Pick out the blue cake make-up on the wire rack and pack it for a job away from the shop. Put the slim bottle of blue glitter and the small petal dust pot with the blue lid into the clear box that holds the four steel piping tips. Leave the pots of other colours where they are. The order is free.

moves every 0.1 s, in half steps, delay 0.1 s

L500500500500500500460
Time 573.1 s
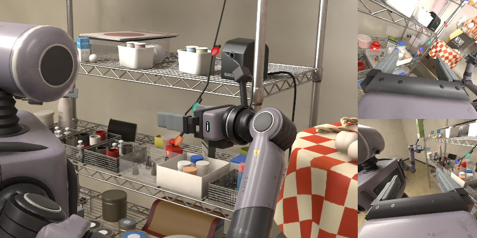C515 R504561487429507570571502571094e520614410 L432572591600507507509465407094e366638576

L509508507500498502460
L522518518503496506460
L541534528505494512500
L560550537508490517482
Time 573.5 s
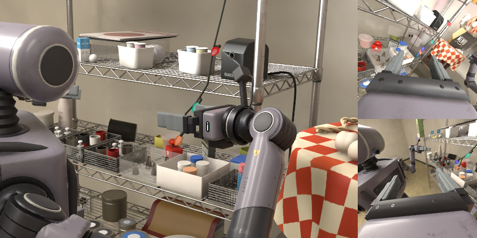C515 R504561487429507570571502571094e520614410 L435574594599510509512466407054e366638576

L572564539510488521500
L576572537512486523500
L579574533512486525500
L581576529513486527500
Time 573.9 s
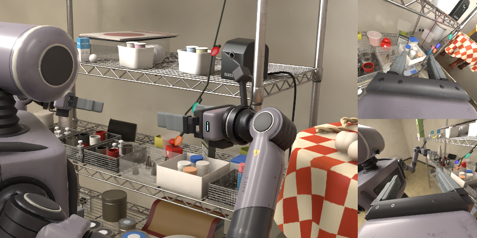C515 R504561487429507570571502571094e520614410 L450588602595524518524476406054e364637576

L583576526511486527500
L585572524510488525500
L584568522508488525500
L582566520506488526500e552458545
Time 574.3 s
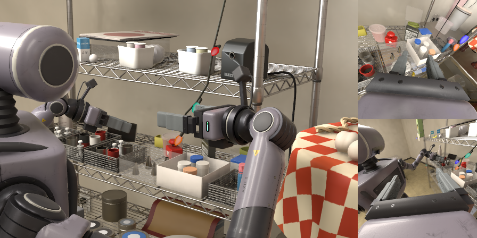C515 R504561487429507570571502571094e520614410 L468604607587540529536489407049e365630583

L584560520504486524500e587488532
L592554519502484522500e614508519
L600544519498482520500e631512508
L602532520496480516500
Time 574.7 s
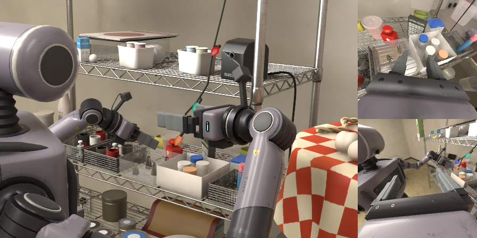C515 R504561487429507570571502571094e520614410 L487616612575554539547499412049e382626590

L600520519495478513500
L592510515495480511500
L575504511495484507500
L557500509496486504500e564472492
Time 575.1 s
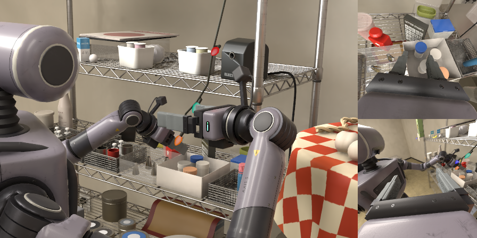C515 R504561487429507570571502571094e520614410 L507620616563562547559501419049e409625588

L539500504496490502500e538470500
L524498504498494500500e520476504
L514500501e510488503
L506498499500500500500
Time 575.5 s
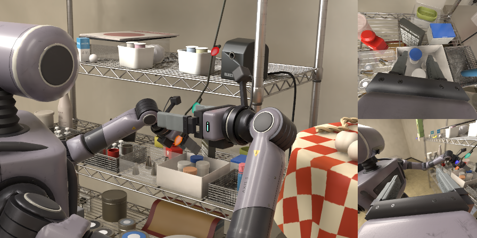C515 R504561487429507570571502571094e520614410 L514621617559564550564500423049e418620587

hold
hold
hold
L505502510496496504500
L512506519491492509500e524474500
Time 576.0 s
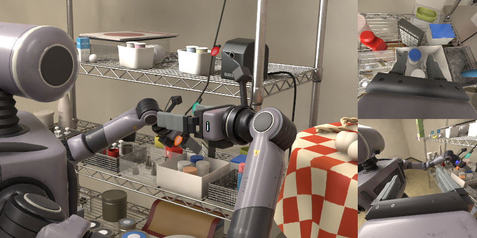C515 R504561487429507570571502571094e520614410 L515621617559564549564500423049e419619587

L516512523487486513500e536460499
L516516523483480516500e542452496
L516520517481478516500e549454489
L513524511480476518500e549452483
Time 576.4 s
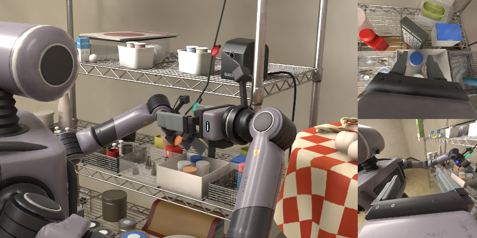C515 R504561487429507570571502571094e520614410 L518623621548573548571500430049e426612587

L507528505480478518500e546456482
L502526504479480516500e542466476
L500526502479484514500e536472475
L498524498481488512500
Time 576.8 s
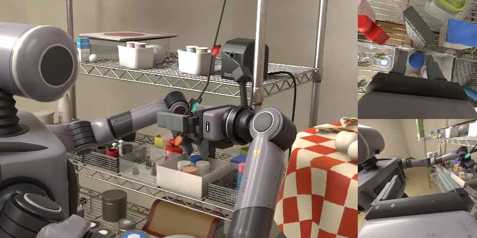C515 R504561487429507570571502571094e520614410 L519629623530585543582500443049e436603583

L498516498485492509500
L500510498489494507500
L500504498492496505500
L498502498496498504500
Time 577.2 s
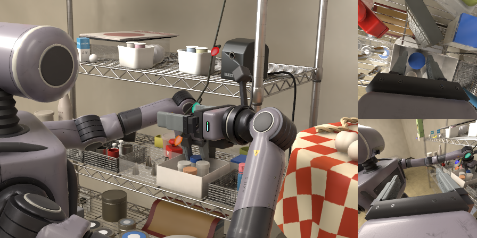C515 R504561487429507570571502571094e520614410 L519632623521592534586499449049e442598578

L498500500498500502500
hold
hold
L502500500500500500460
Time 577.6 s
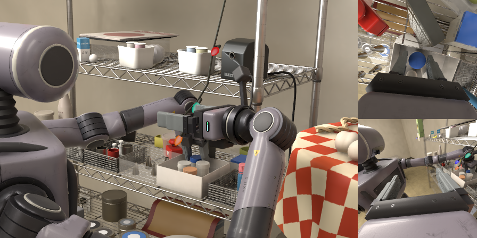C515 R504561487429507570571502571094e520614410 L519633623519593532586500449049e444596577

L500500500500500500460
L500500500500500500460
hold
L500500500500500500460
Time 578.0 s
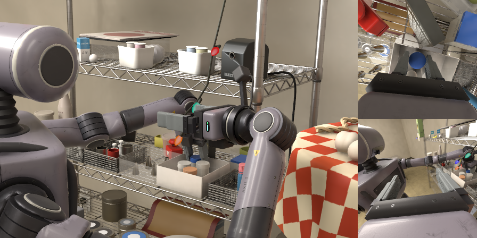C515 R504561487429507570571502571094e520614410 L519632623519593532586500449042e444596577

L500500500500500500490
L500500500500500500490
L500500500500500500490
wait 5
L498494502506502495500
L494486503511504491500
L490478501515510487500
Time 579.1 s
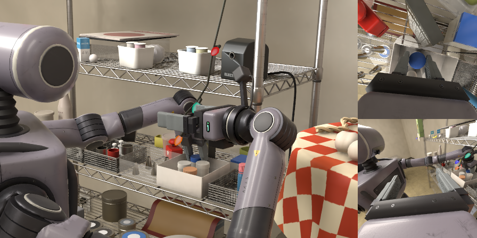C515 R504561487429507570571502571094e520614410 L519632623521591534586499448042e443597578

L488474497519514484500
L485474493523516484500
L483472492524518482500
L479468494524518480500
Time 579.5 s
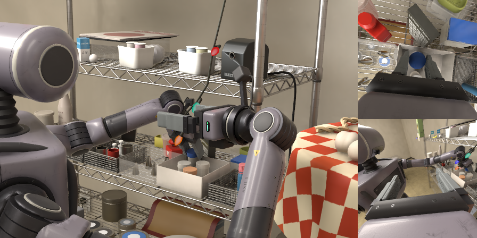C515 R504561487429507570571502571094e520614410 L516626622535582545580498440042e431605586

L476464498524516480500
L472460503524514480500
L467456507524514480500
L457460516520512482500
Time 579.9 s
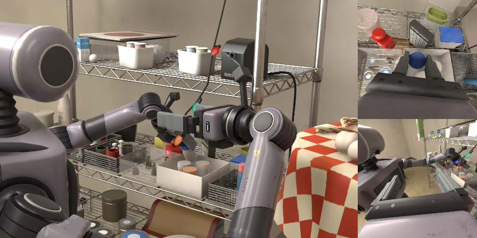C515 R504561487429507570571502571094e520614410 L510618622553566553572499431042e417610592

L452472523515510487500
L449488531
L445502537500502500500
L444512541495500507500
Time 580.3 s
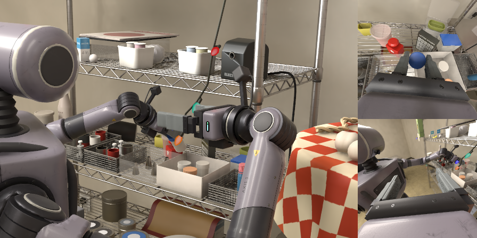C515 R504561487429507570571502571094e520614410 L500614627561557555568499426042e402610596

L446520543491500511500
L457522536489498511500
L470518527491498511500
L484512518495498509500
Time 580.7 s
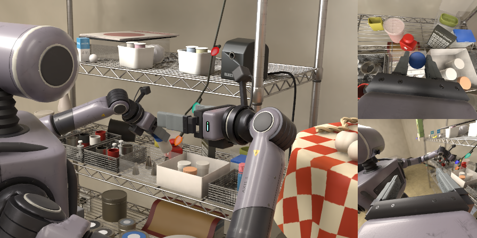C515 R504561487429507570571502571094e520614410 L490618635556565552568499427042e392608598

L491506511496498504500
hold
hold
L500500500
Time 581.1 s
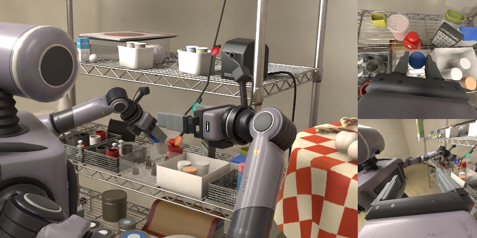C515 R504561487429507570571502571094e520614410 L488619637554567551569500427042e392607598

hold
hold
hold
L493510509494498505500
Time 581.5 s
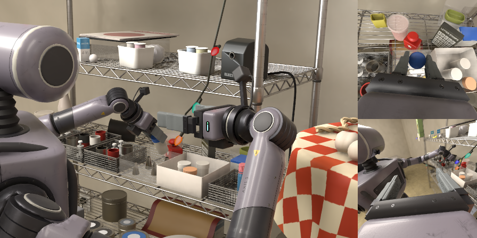C515 R504561487429507570571502571094e520614410 L488619637554567551569500427042e392607598

L486520519489496511500
L486528525484494518500
L489534527478492522500
L490536527474490525500
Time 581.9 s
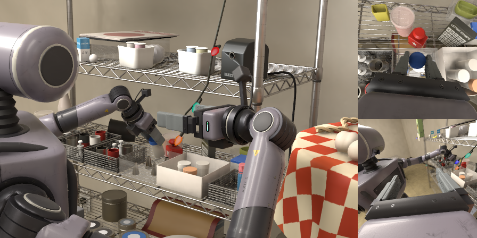C515 R504561487429507570571502571094e520614410 L485623641545577545571500430042e394607598

L494536525474490525500
L498532518478490520500
L501528512483488516500
L503520508489488511500
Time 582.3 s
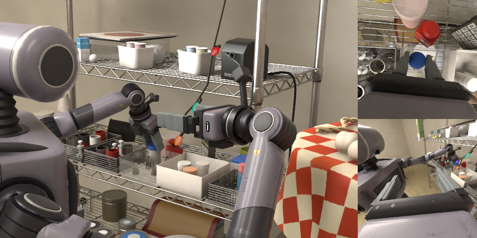C515 R504561487429507570571502571094e520614410 L485631646529590533576499435042e406604597

L502514504493492507500
L502510502494494505500
L500510500
L500510500498498502500
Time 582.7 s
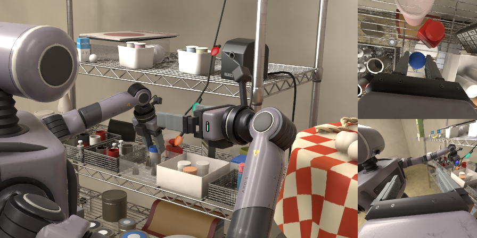C515 R504561487429507570571502571094e520614410 L485633647523593530580500440042e413602596

L500510500
hold
hold
hold
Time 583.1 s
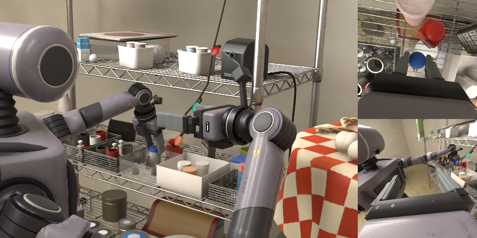C515 R504561487429507570571502571094e520614410 L485633647522593530580500440042e413602595

L500502502500500500500
hold
hold
L500502500
L500500500
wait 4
L500500500500500500510
hold
hold
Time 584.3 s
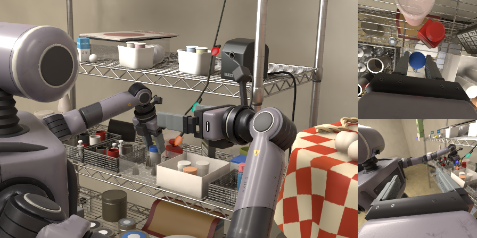C515 R504561487429507570571502571094e520614410 L485632647522593530580500440042e413602595

hold
hold
hold
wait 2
L500502500506500495500
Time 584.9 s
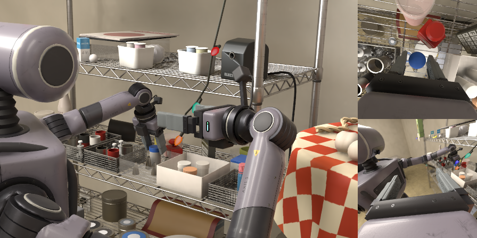C515 R504561487429507570571502571094e520614410 L485632647522593530580500440052e413602595

L500502498511500491500
L495492492515502487500
L491480487519504484500
L486474479521506484500
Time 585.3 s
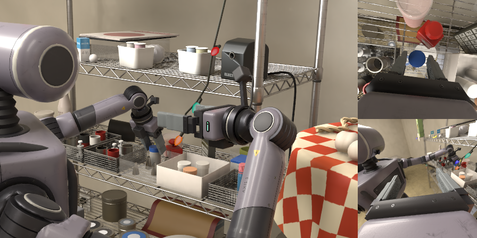C515 R504561487429507570571502571094e520614410 L485631646529588537580499440052e408605597

L485472469522508482500
L491472449522512480500
L501474426522514480500
L513478406520514482500
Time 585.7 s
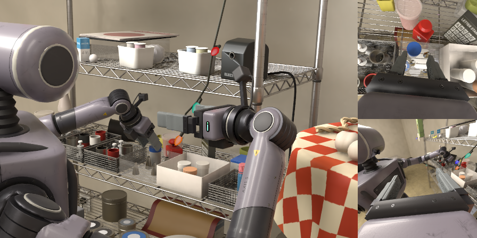C515 R504561487429507570571502571094e520614410 L482626637544576549575499434052e393607598

L522484397519514484500
L528492395517512484500
L534496394513510485500
L538498396511510487500
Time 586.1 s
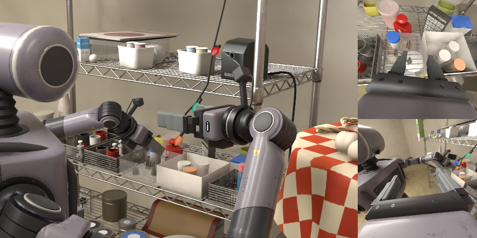C515 R504561487429507570571502571094e520614410 L487623615557562554569500427052e387609597

L543500398511510489500
L547502399511508489500
L551502403509508487500e568532479
L554502413507508489500e567498490
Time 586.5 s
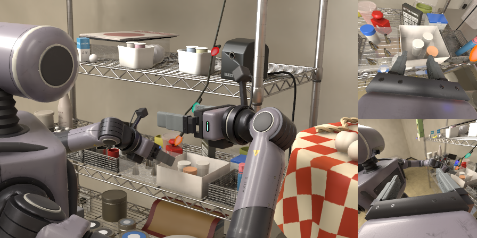C515 R504561487429507570571502571094e520614410 L496623593566553554564500423052e397617595

L555502420507508491500e567448506
L559500426507508491500e575416507
L569500427505510491500e582416496
L582502432503514494500e584436480
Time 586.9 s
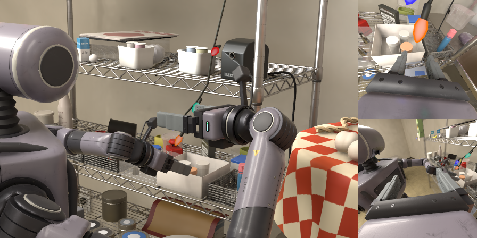C515 R504561487429507570571502571094e520614410 L508623577572544553560500420052e412609594

L593502445504516496500e576466471
L595502465502520498500e556486473
L589500486500522500500e536490480
L573500503498520502500
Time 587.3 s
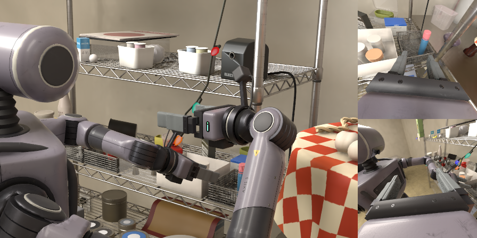C515 R504561487429507570571502571094e520614410 L528623567579541545549500413052e428600589

L553498509498516502500
L535498511498510502500
L523498510500508502500
L513500507
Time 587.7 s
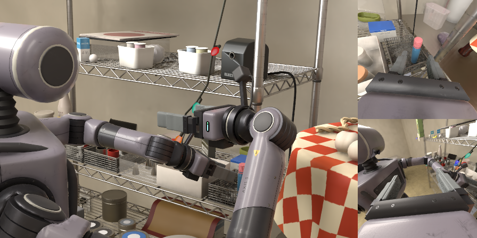C515 R504561487429507570571502571094e520614410 L539622568583543537541500409052e432598587

hold
hold
hold
L511510507498502502500
L523520514496504504500
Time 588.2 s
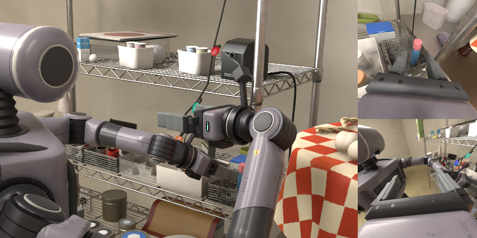C515 R504561487429507570571502571094e520614410 L540622569583543536539500408052e432598587

L534530519497506506500
L536530521497508508500
L532526517497506508500
L525518512498504504500
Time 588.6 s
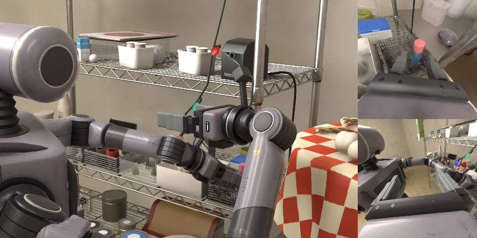C515 R504561487429507570571502571094e520614410 L546628573582547531536500407052e435599585

L516514504498504502500
L508510503498502502500
L504504502
L502500500
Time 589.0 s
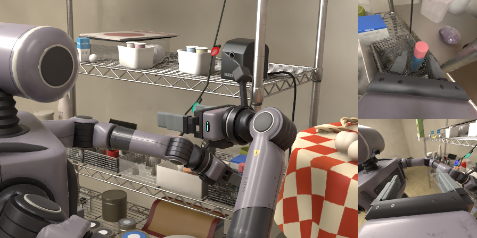C515 R504561487429507570571502571094e520614410 L550631574582550528533499406052e437599583

hold
hold
L500500500500500500460
L500500500500500500460
L500500500500500500460
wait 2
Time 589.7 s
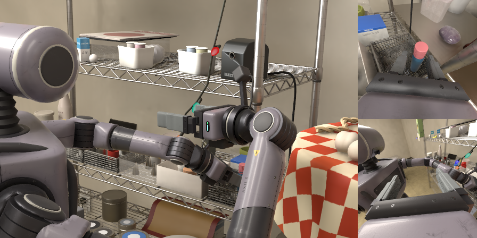C515 R504561487429507570571502571094e520614410 L550631574582550528533499406052e437599582

L500500500500500500472
hold
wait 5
L500482500504494498500
L500462498505488493500e510484495
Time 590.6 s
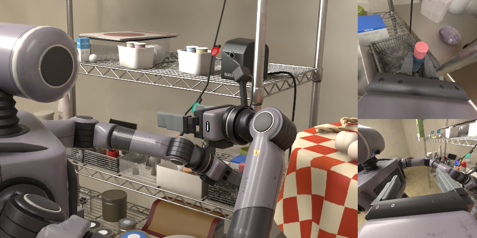C515 R504561487429507570571502571094e520614410 L550631574582550528533499406025e437599582

L495438486507480489500e515478491
L484424477509474487500e517474488
L463422465507472489500
L440432457505474493500
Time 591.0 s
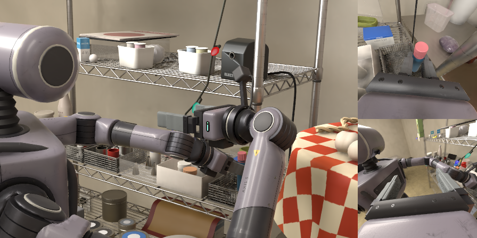C515 R504561487429507570571502571094e520614410 L549620572580543542546501411025e440595581

L418446462502480498500
L405458469498484500500
L394468482496488504500
Re500498500 L391472490494490505500e459468532
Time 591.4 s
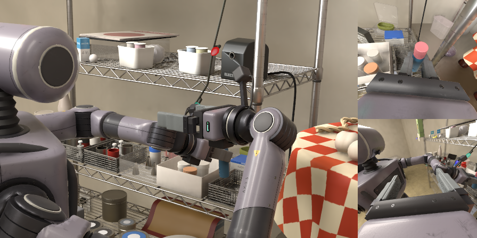C515 R504561487429507570571502571094e520614410 L532607564574540554558501419025e439591582

L390478502495492507500e447456537
L389484513495494507500e437472540
L392490530495496507500e422488544
L398494548495496507500
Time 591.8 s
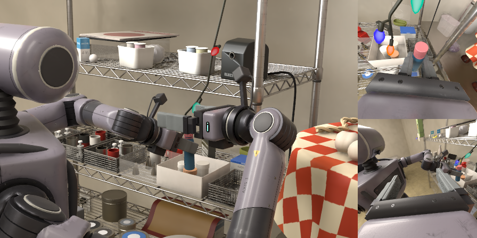C515 R504561487429507570571502571094e520614410 L509602564570544556563500422025e428585590

L412500569497496506500
L426504585497496506500
L443510598
L455512603500498500500
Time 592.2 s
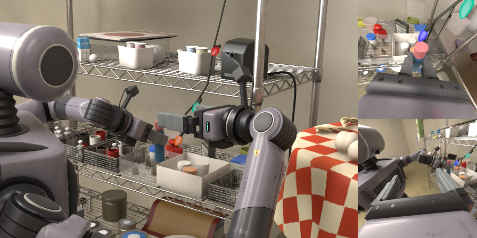C515 R504561487429507570571502571094e520614410 L490602577567548557565500424025e406585599

L464516608
L470520609502500498500
L476526607504502498500
L480530604504502498500
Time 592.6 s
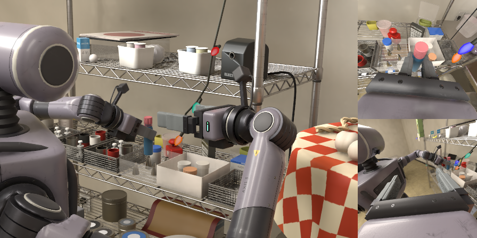C515 R504561487429507570571502571094e520614410 L482605599566548557565500424025e382589600

L483532594502502498500
L487534580502502498500
L492532559502502500500
L496528541502502500500
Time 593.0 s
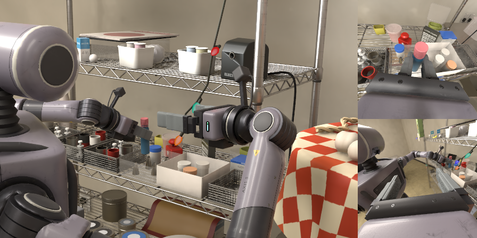C515 R504561487429507570571502571094e520614410 L479612620568546557564500423025e370590598

L498520524
L497512514
L499506506
hold
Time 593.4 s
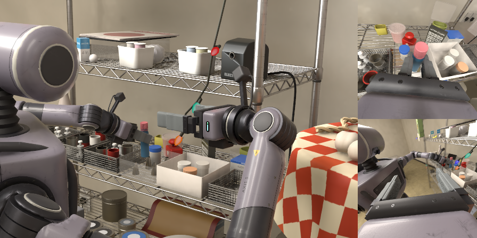C515 R504561487429507570571502571094e520614410 L478616626569545557563501422025e368591597

hold
L500518504498502500500
L501536510496502502500
L502552516496502502500
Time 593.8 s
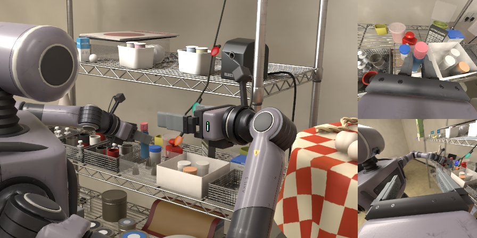C515 R504561487429507570571502571094e520614410 L478618626569546556563500422025e368591597

L503556516496502502500
L503548510496502502500
L501534506496502502500
L500522502498502502500
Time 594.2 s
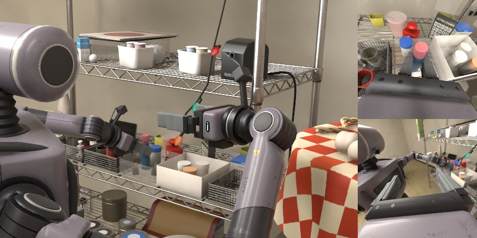C515 R504561487429507570571502571094e520614410 L479629630569549554562499421025e370593598

L500514500
hold
L500510500498500502500
hold
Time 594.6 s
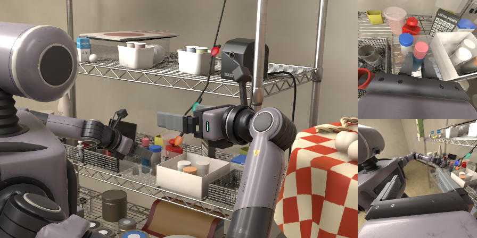C515 R504561487429507570571502571094e520614410 L479631630569549553561499421025e370593598

hold
L500502502500500500500
hold
hold
L500502500
L500500500
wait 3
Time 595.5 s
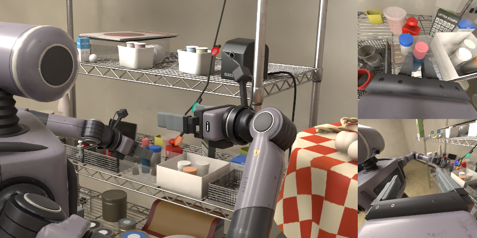C515 R504561487429507570571502571094e520614410 L479631630569549553561499421025e370593598

L500500500500500500520
hold
hold
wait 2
L491496493498500502500
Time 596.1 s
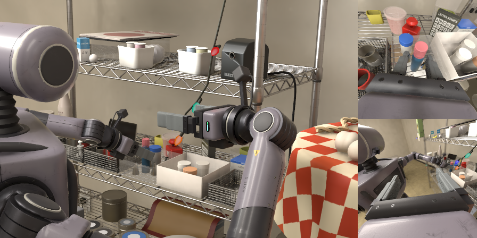C515 R504561487429507570571502571094e520614410 L479631630569549553561499421045e370593598

L478490482494496505500
L465480469493496507500
L456470458493496509500
L455460448493498511500
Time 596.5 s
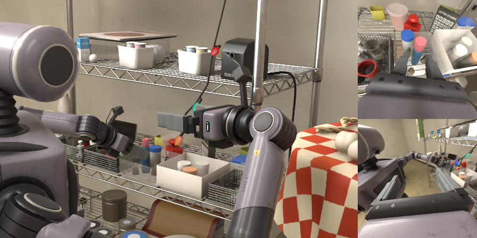C515 R504561487429507570571502571094e520614410 L473628625566554552563498422045e366592597

L460456439491502513500
L470460443491504511500
L480470454493504509500
L489480467495502509500
